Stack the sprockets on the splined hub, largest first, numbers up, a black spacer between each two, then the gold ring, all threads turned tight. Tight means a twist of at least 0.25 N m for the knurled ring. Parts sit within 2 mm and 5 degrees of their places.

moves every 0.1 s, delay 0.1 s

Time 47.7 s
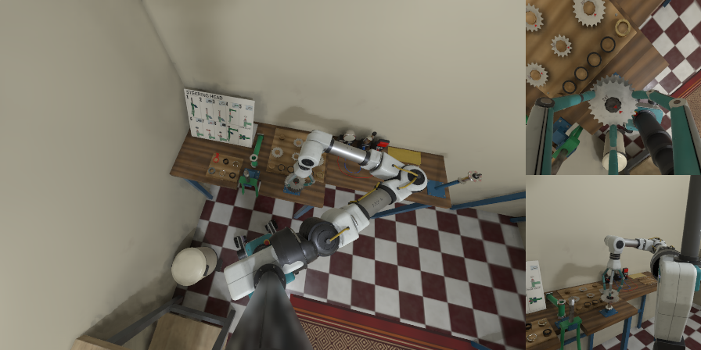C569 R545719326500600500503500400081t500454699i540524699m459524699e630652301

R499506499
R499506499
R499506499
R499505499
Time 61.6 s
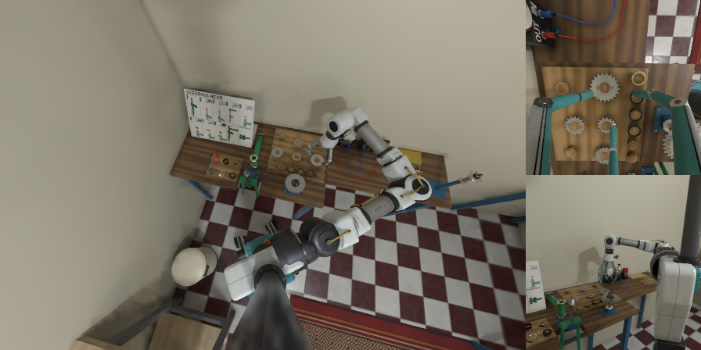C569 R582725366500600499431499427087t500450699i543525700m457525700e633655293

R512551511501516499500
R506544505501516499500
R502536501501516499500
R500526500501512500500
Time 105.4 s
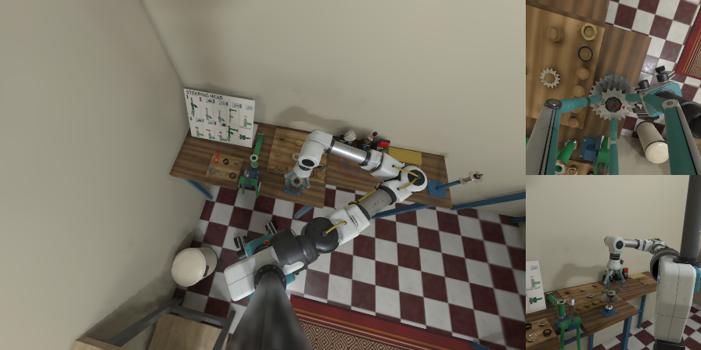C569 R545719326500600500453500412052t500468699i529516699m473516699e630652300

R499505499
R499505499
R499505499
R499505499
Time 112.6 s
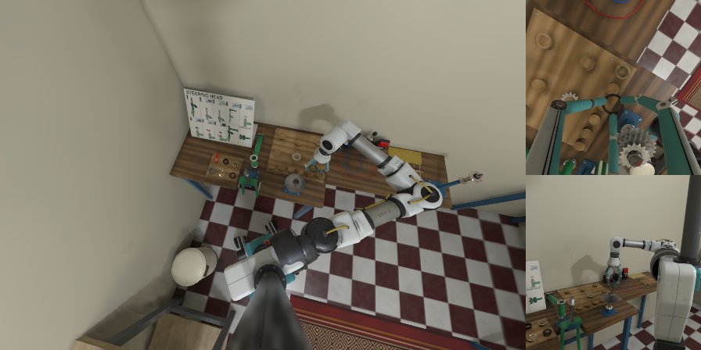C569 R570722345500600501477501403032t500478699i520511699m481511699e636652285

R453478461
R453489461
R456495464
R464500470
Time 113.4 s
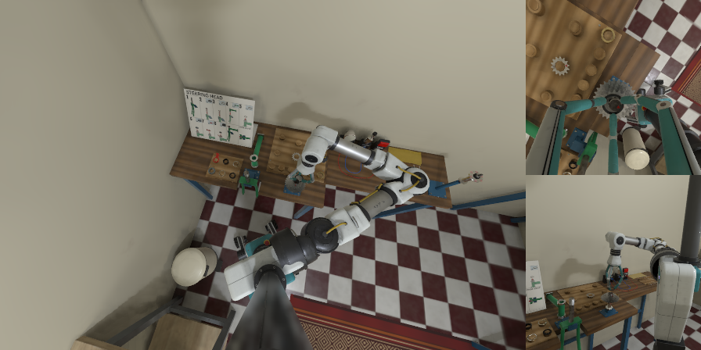C569 R547714327500600501477501403032t500478699i520511699m481511699e630651299

R496506495
hold
hold
R499500499
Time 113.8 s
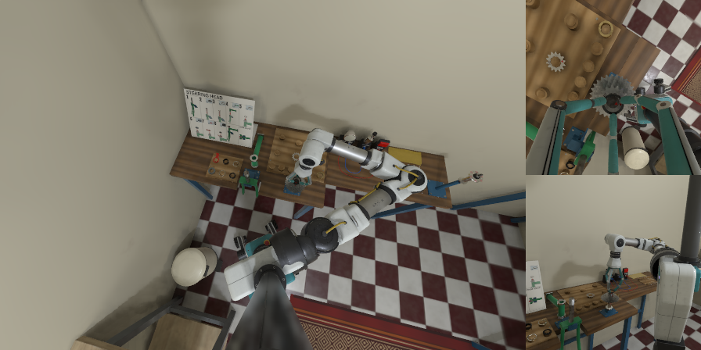C569 R545716326500600500477500403032t500478699i520511699m481511699e630652301

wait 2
R499500499
R499501499
R499503499
R499504499
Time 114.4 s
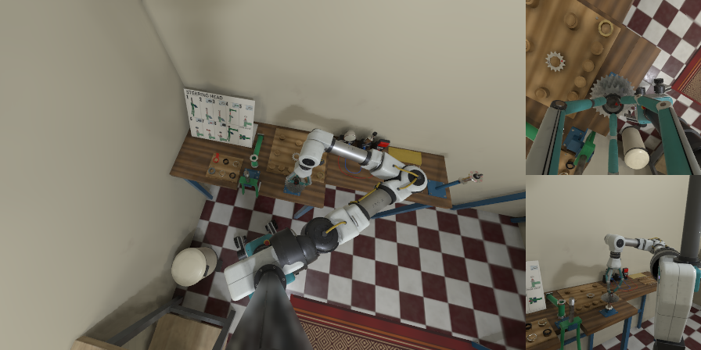C569 R545717326500600500477500403032t500478699i520511699m481511699e630652301

R499505499
R499505498
R499506498
R499506498
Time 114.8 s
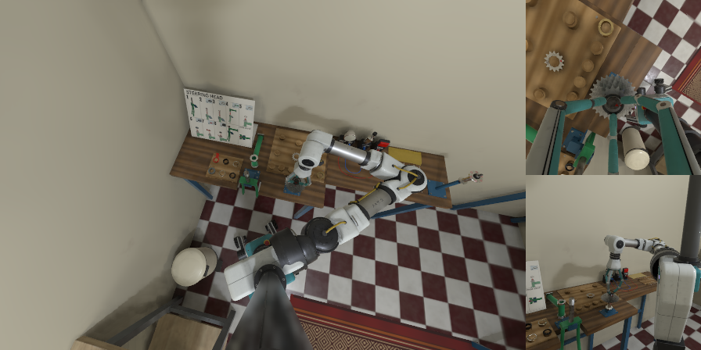C569 R545718326500600500477500403032t500478699i520511699m481511699e630652301

R499506499
R499506499
R499505499
R499504499
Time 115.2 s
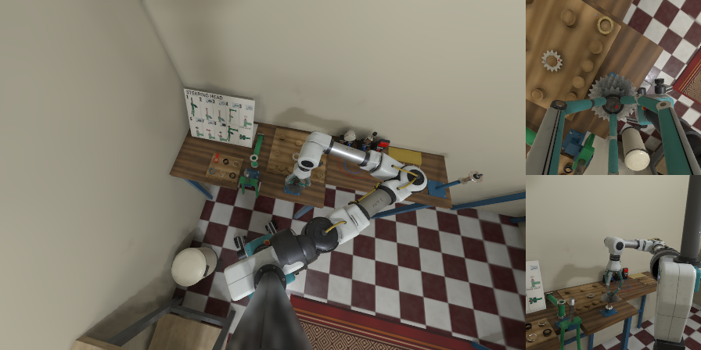C569 R545720326500600500477500403032t500478699i520511699m481511699e630652301

R499503499
hold
hold
hold
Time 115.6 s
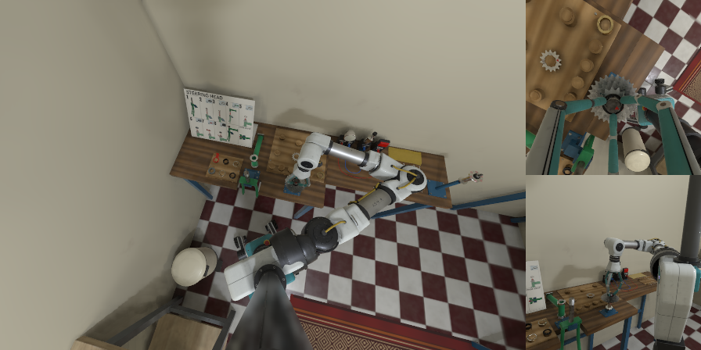C569 R545722326500600500477500403032t500478699i520511699m481511699e630652301

R499499499i498500499m501499500
R499498499t500498500i501501500m498501500
Rt500495501i504503501m495503501
Rt500494501i505504501m494504501
R500498498
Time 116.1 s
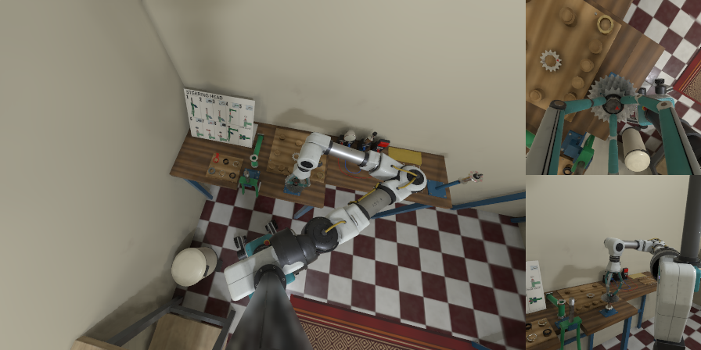C569 R545722326500600500477500403036t500475699i521512699m479512699e630652301

Rt500498500
hold
hold
hold
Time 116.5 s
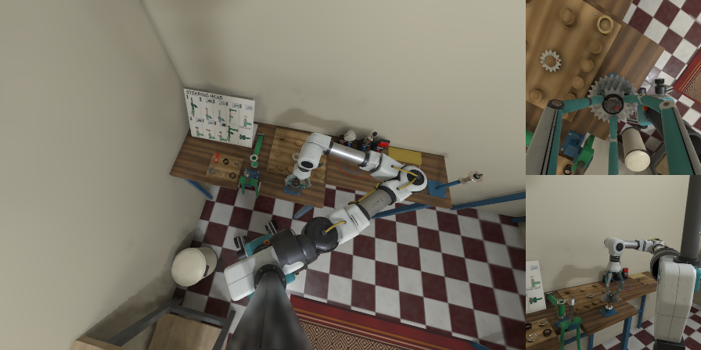C569 R545722326500600500477500403045t500471699i525515700m475514700e630652300

R499491502t500495500i505502500m495503500
R500484507500499500500t500493500i506503500m493504500
R502481518500494500500t500494500
R505483528500488500500
R507488540500483500500i501501500
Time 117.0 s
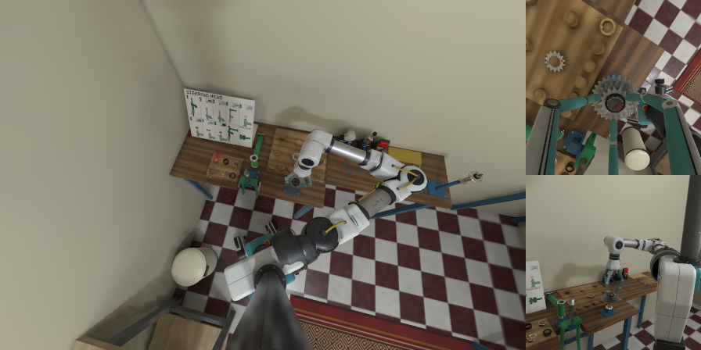C569 R545718328500600500478500402058t500465700i530517700m469518700e630652301

R509492549500480500500
R510495557500480499500
R511498561500480499500e491499516
R511502563501480500500e489498517
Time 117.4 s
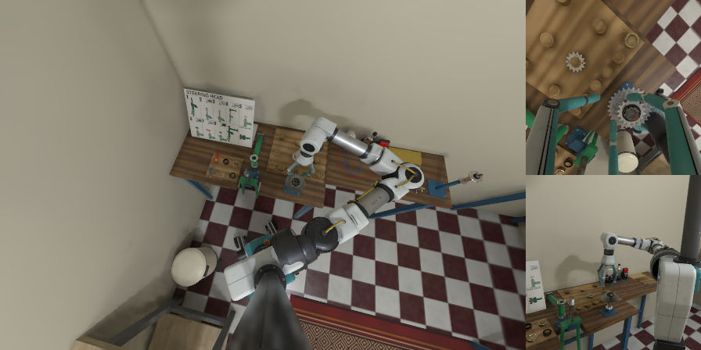C569 R548716342500600500497500400060t500464699i531518700m469518700e628652304

R511507563501479500500e488497518
R511516561501479500500e488501517
R510526556501479500500
R509538547501479500500
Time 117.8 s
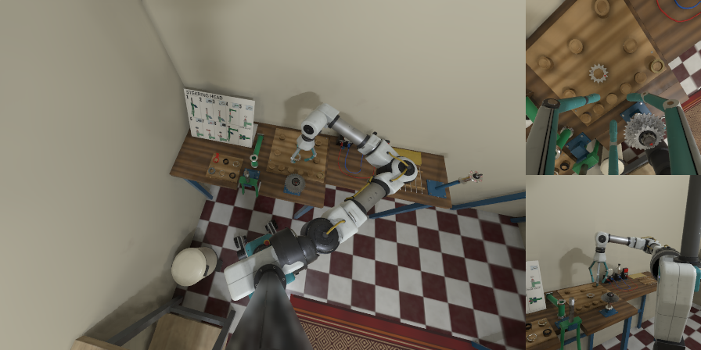C569 R552718361500600499519499402060t500464699i531518700m469518700e624652310

R507548536502480500500
R505553524502480500500
R503552514502480500500
R501545507501479500500
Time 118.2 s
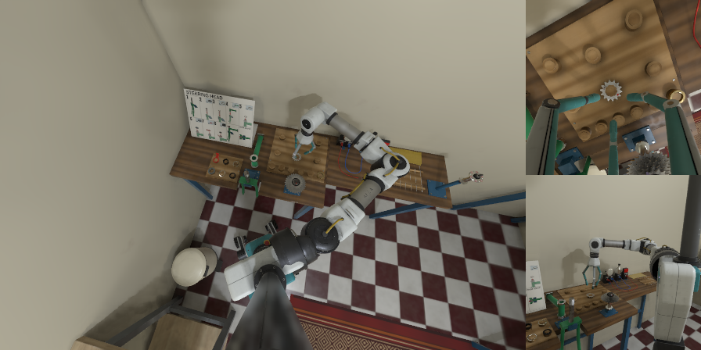C569 R554731374500600499539499408060t500464699i531518700m469518700e620654314

R500536502501480500500
R499526500501485500500
R500518499
R500511498
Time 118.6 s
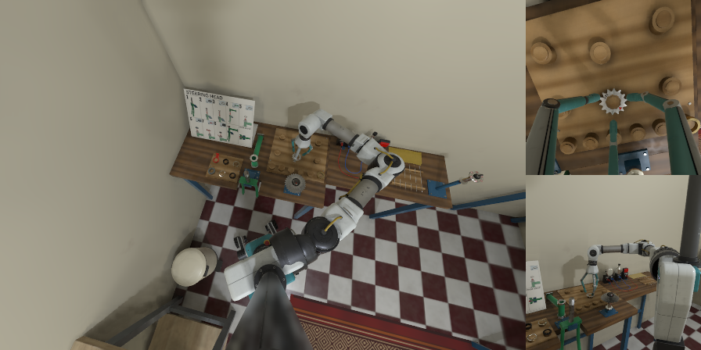C569 R555744376500600499558500418060t500464699i531518700m469518700e619657316

R499506498
hold
R499500499
hold
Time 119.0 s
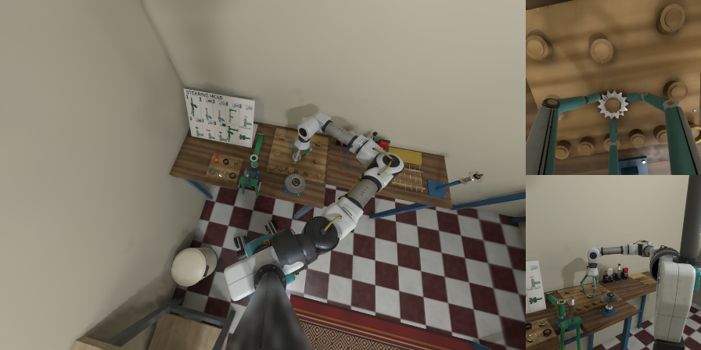C569 R555747376500600500560500420060t500464699i531518700m469518700e619658316

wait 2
Rt500503500i497498500m502498500
Rt500505500i495497500m504497500
Rt500505500m504497500
Rt500501500i499500500m505498500
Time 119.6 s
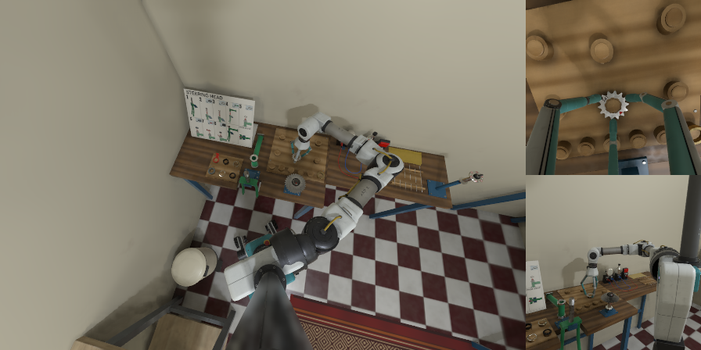C569 R555747376500600500560500420053t500467700i528516700m471516700e619658316

Rt500503499i495497499m504498499
Rt500507498i490494497m509495497
Rm508495498
Rt500507499i491495498m509495498
Ri491495498
hold
Rt500506499m509495498
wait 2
R500498498
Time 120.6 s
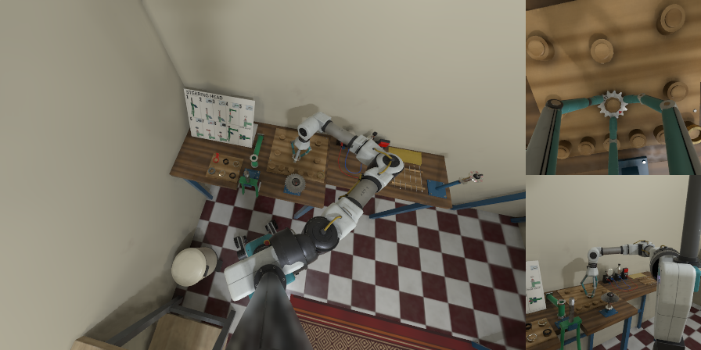C569 R555747376500600500560500420044t500472699i524514699m475514698e619658316

R500496498
R499492498
R499487499500501500500
R499479499500504500500
R500472499500508500500
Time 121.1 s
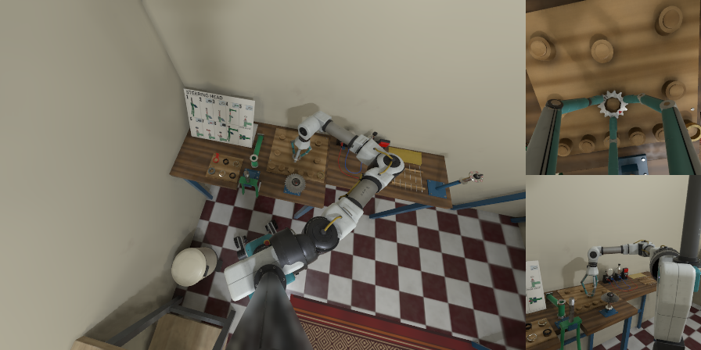C569 R555745376500600500560500420044t500472699i524514699m475514699e619657316

R499461497500510500500
R499452493500512500500
R497444485500512500500
R495441474500513500500
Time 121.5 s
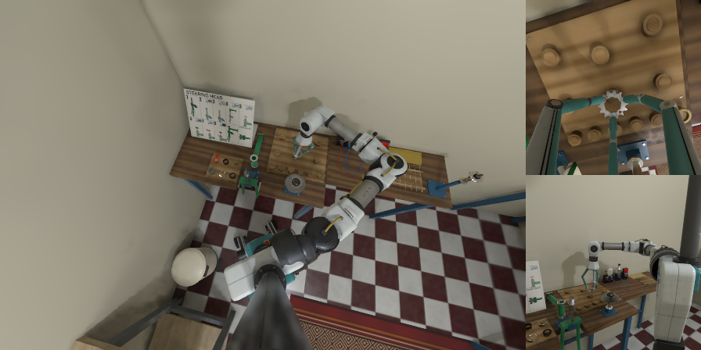C569 R554733375500600500551500414044t500472699i524514699m475514699e620656315

R493445461500513499500
R491454449500513499500
R489466439499513499500
R488478432499513500500
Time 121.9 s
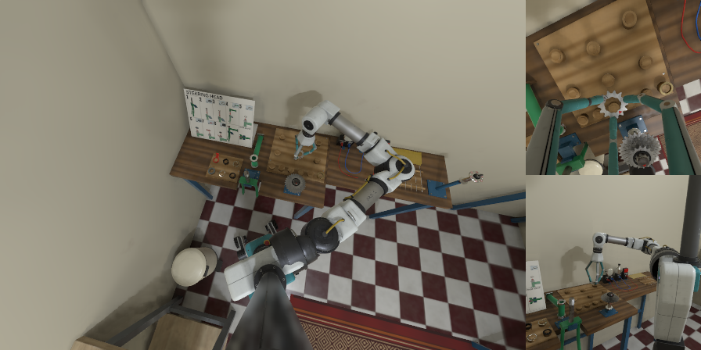C569 R552718364500600501539501408044t500472699i524514699m475514699e623653311

R488488429499513500500
R488494428499512500500
R489498433499512500500
R490499441499512500500
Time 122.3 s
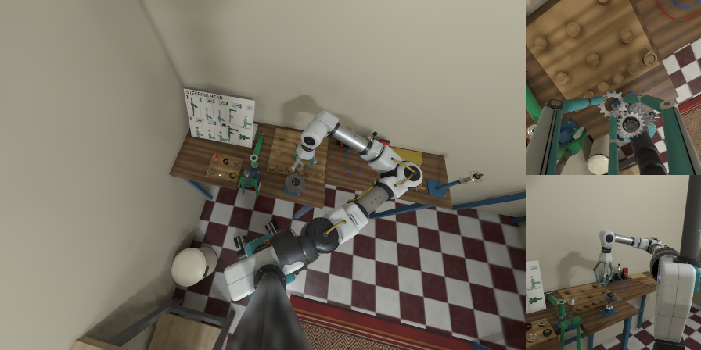C569 R549714343500600501526501403044t500472699i524514699m475514699e627652305

R491501452499513500500
R493504462499513500500
R495507473499513500500
R496508482499512500500
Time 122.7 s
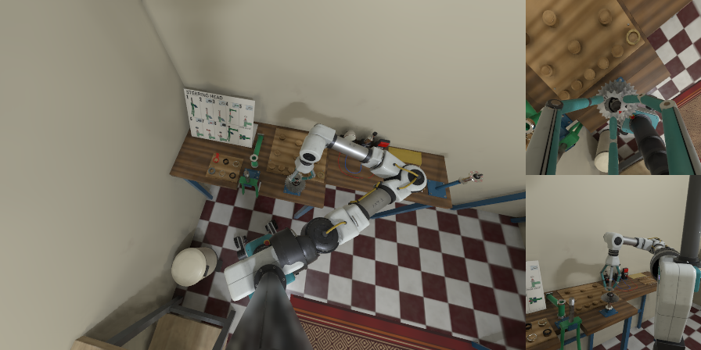C569 R546714329500600501513501401044t500472699i524514699m475514699e629652301

R498508489499509500500
R498506494
hold
hold
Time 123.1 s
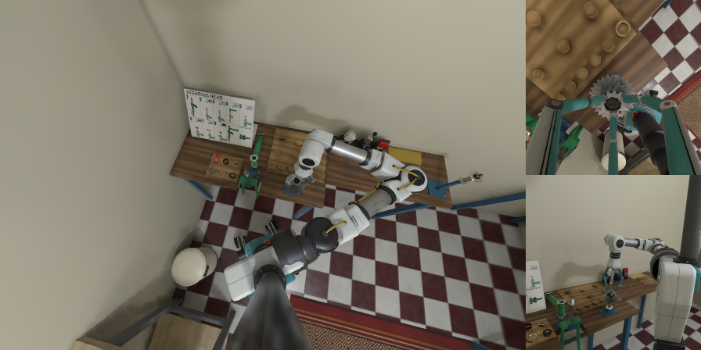C569 R546717325500600500504500400044t500472699i524514699m475514699e630652301

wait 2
R500500499
R500501499
R500502499
R500503499
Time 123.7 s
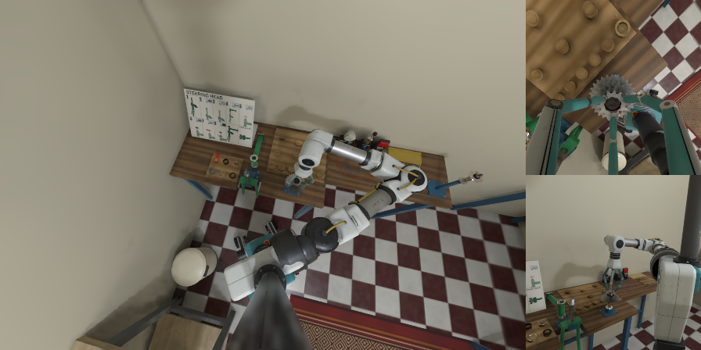C569 R546718325500600500503500400044t500472699i524514699m475514699e630652301

R499504499
R499505499
R499505498
R499505498501501500500
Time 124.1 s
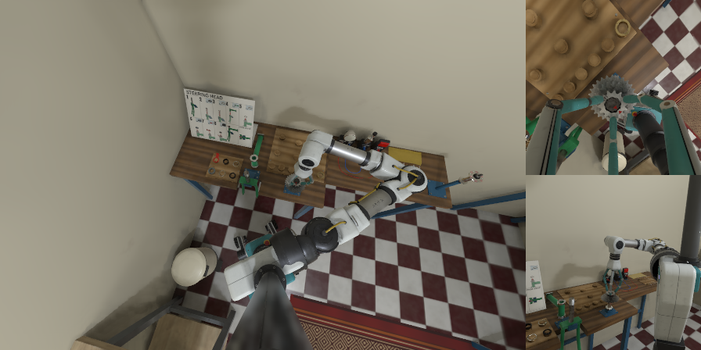C569 R546719326500600500503500400044t500472699i524514699m475514699e630652300

R499504498
R499504499
R499503499500500500500
hold
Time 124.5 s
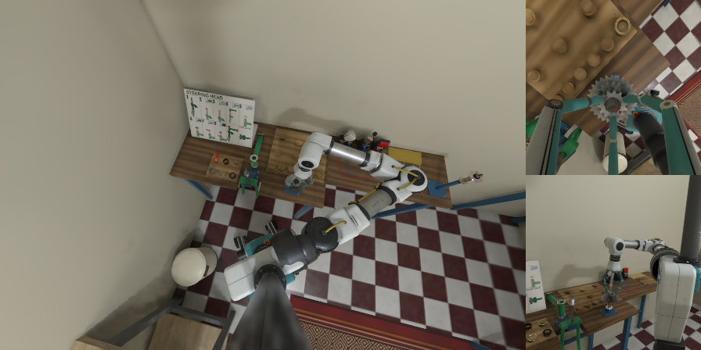C569 R546721326500600500503500400044t500472699i524514699m475514699e630652300

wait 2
R500498499t500505499i493496498m507496498
Rt500499500i498499500m502499500
Rt500494501i505503501m496503501
Rt500492501i507504501m494504501
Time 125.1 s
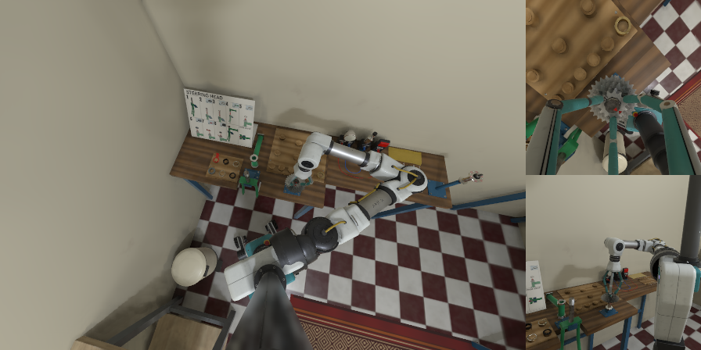C569 R546721326500600500503500400044t500471699i524514699m475514699e630652300

R499498499m493504501
Rm497502500
hold
hold
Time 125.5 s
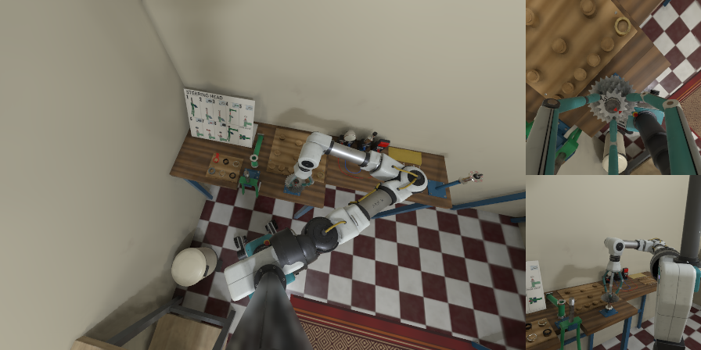C569 R546721326500600500503500400060t500464700i531518700m469518700e630652300

R503491500t500503500i497499500m502499500
R508485502500499500500t500504499i495497499m504497499
R517482506500492500500t500508498i490494498m510494498
R526484510500484500500t500501500i499499500m501499500
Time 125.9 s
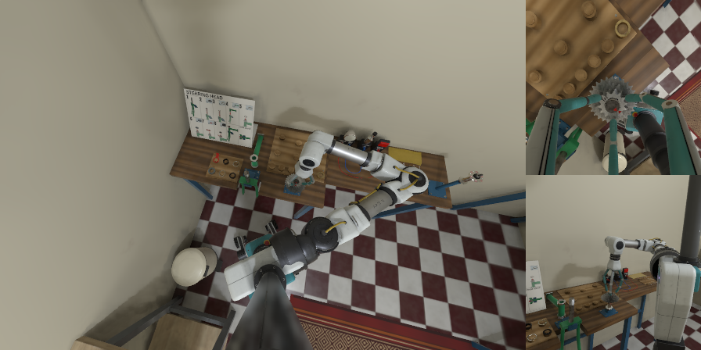C569 R547719326500600500503500400052t500467699i527516699m472516699e631652299

R536488515500477500500i503502501
R544492518500474500500
R549496520500473500500
R550498521501473500500
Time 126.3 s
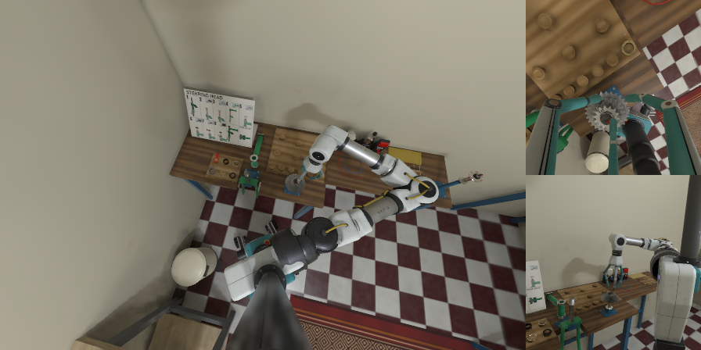C569 R558716331500600500526500403052t500467699i528516700m472516699e635651290

R550502521501473500500e512498462
R550506521501473500500e509499467
R548514520501472499500e508500471
R544522519501472499500e506501477
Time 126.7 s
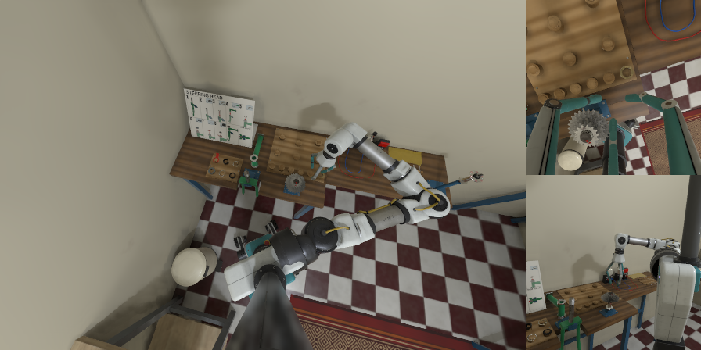C569 R573717338499600500552500414052t500467699i528516700m472516699e638650279

R538533515500472499500e505499482
R531540513500472500500e503499488
R522546508500472500500e501498494
R515547505501473500500e500500498
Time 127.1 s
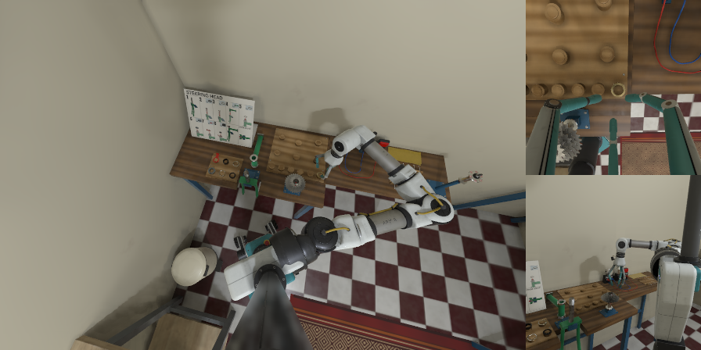C569 R585727343500600499575500433052t500467699i528516700m472516699e639650274

R508543502501473499500
R504536501501473500500
R501528500501472500500
R500522499501474500500
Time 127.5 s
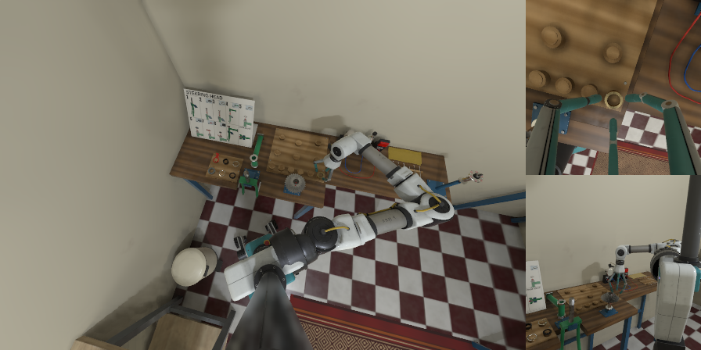C569 R588740344500600499590500457052t500467699i528516700m472516699e639650274

R499516499501481500500
R499513498
R499509499500495500500
R499505499
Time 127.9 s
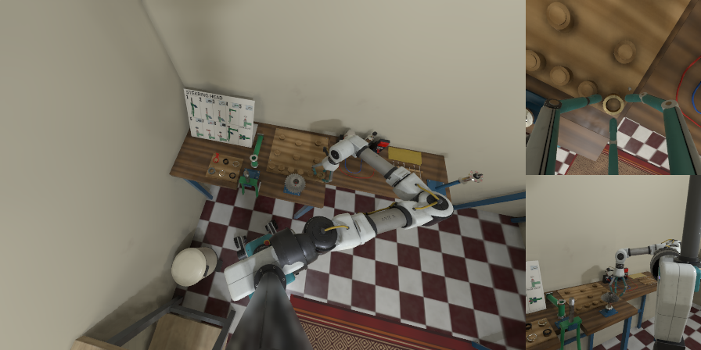C569 R588746344500600500597500476052t500467699i528516700m472516699e639650275

hold
hold
hold
Rt500504500i496497500m504498500
hold
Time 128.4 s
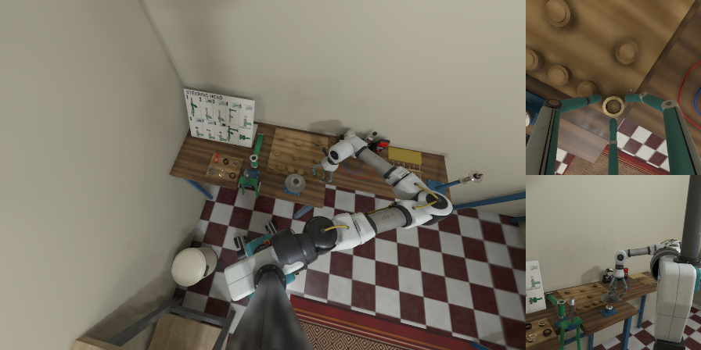C569 R588747344500600500597500477052t500468699i528516700m472516699e639650276

Rt500504500i496497500
Rt500504500i495498500m504498500
Rt500504500i495498500
Rt500504501i495498500m504498501
Ri495497500
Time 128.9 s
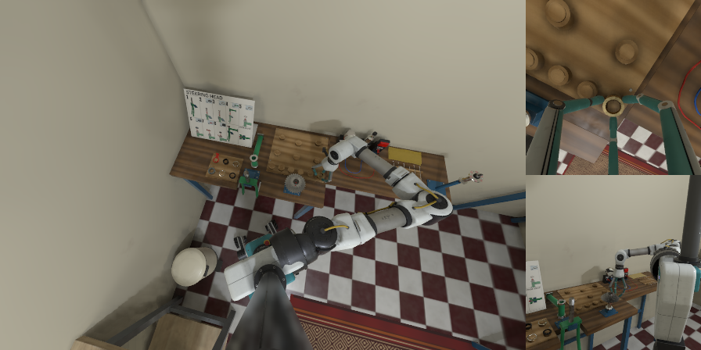C569 R588747344500600500597500477040t500474700i523513700m476514700e639650276

Rt500505500i494497499
R500500498t500507499i493496498m506497499
Rt500509498m507496498
Ri493496498
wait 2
R500498499
R500495499
R500491499
R499487499501499500500
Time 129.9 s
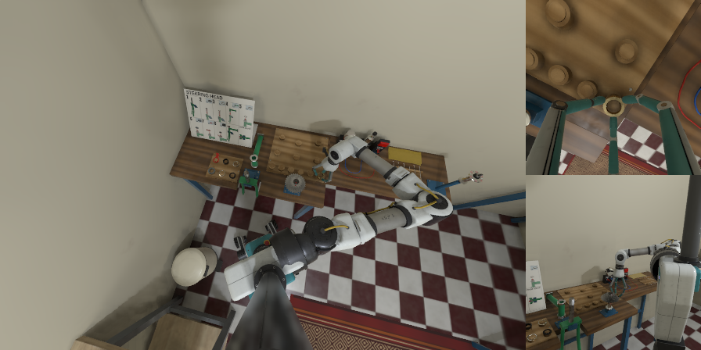C569 R588747344500600500597500477039t500476700i522513700m477514700e639650275

R499479499501492500500
R498472499500484500500
R497463498500477500500e501502494
R495455497500474500500
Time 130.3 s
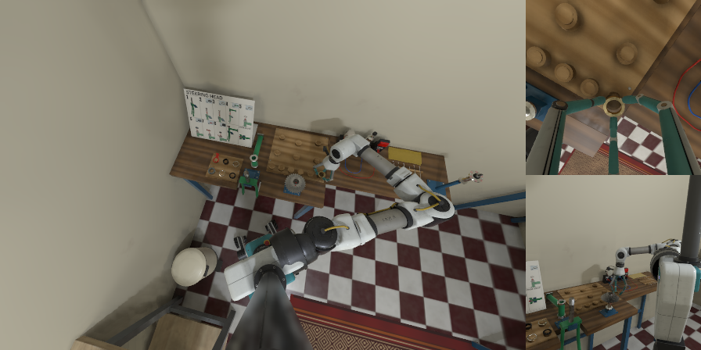C569 R588742344500600500599500483039t500476700i522513700m477514700e639649274

R491450495500473500500
R487449493500473500500
R479452490500472500500
R473457487500472500500
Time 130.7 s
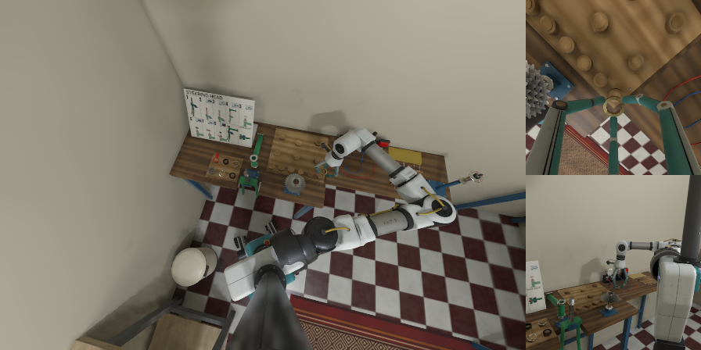C569 R586728343500600500599500511039t500476700i522513700m477514700e640649272

R465464483500472499500
R460472481500473499500
R455481479499473499500
R453488478499473500500
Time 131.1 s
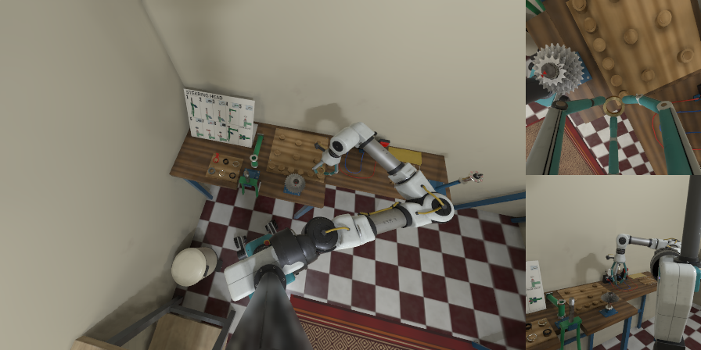C569 R577717339500600501592500539039t500476700i522513700m477514700e639649276

R451493477499472500500
R451496477500472500500
R452498477500472500500
R454499478500473501500
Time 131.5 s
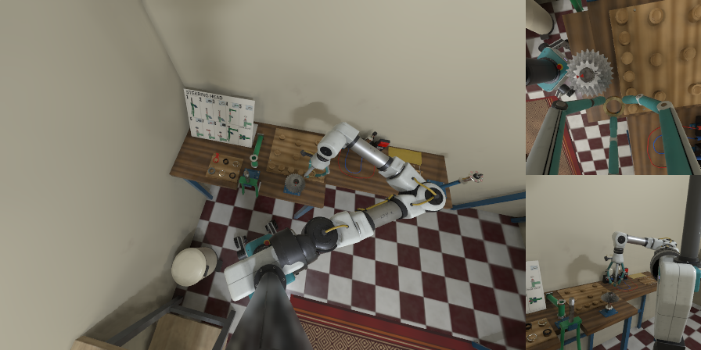C569 R562714333501600500577499564039t500476700i522513700m477514700e636650286

R459501481499473501500
R466503484499473501500
R475506488499472500500
R484508492500474500500
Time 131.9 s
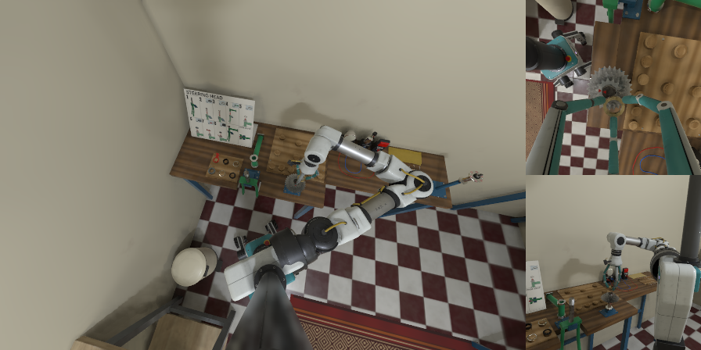C569 R549714327500600500555500584039t500476700i522513700m477514700e632651297

R491508494500481500500
R495506496500486501500
R498503498500478501500
R499501499500464500500
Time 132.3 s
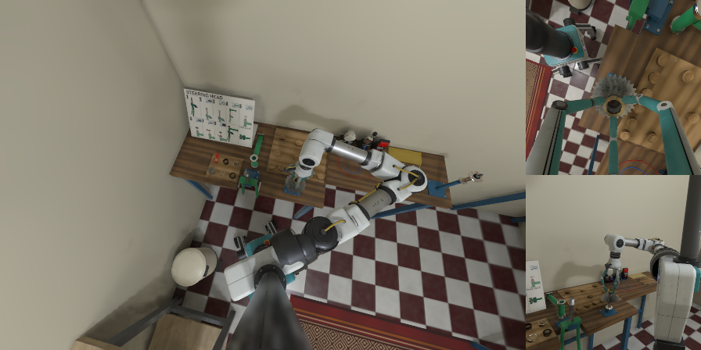C569 R546717325500600500534500594039t500476700i522513700m477514700e630652301

R499500499500451500500
R499499499500445500500
R499499499500442500500
R500498499500441500500
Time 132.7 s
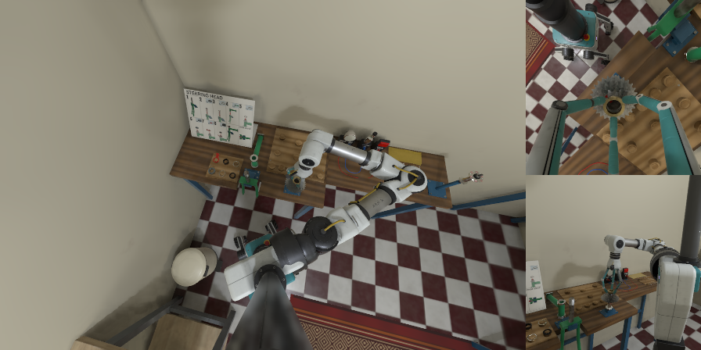C569 R545718326500600500492500600039t500476700i522513700m477514700e630652300

R500498499501441500500
R499499499501444500500
R499499498500458500500
hold
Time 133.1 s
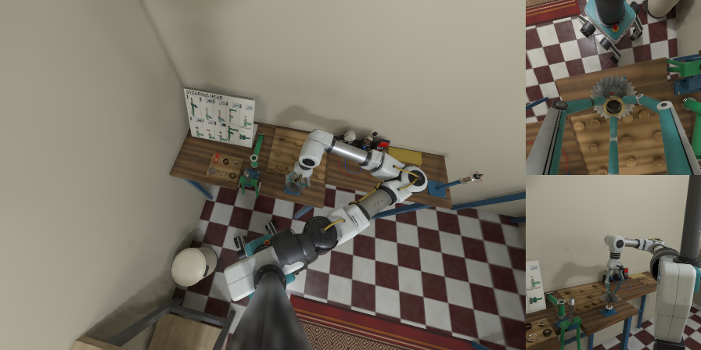C569 R546717326500600500436500577039t500476700i522513700m477514700e630652300

hold
R499498499500496500500
hold
hold
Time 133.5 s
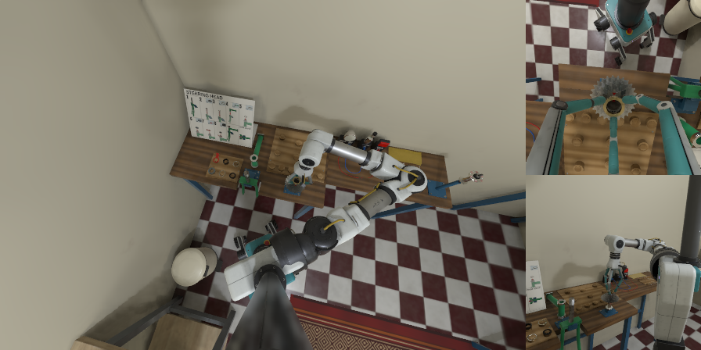C569 R545718325500600500421500561039t500476700i522513700m477514700e630652300

hold
Rt500503499i495497499
R500500498t500504498i493494498
R501502498t500506497i491493497
R501503498t500508497
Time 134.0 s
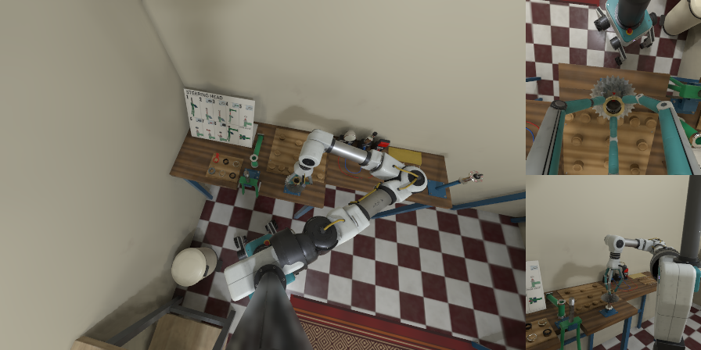C569 R545717326500600500421500561039t500475700i523513700m477514700e630652300

R500504499t500510498m506496498
R499504499t500508499i490494497
R499504499
R499504499
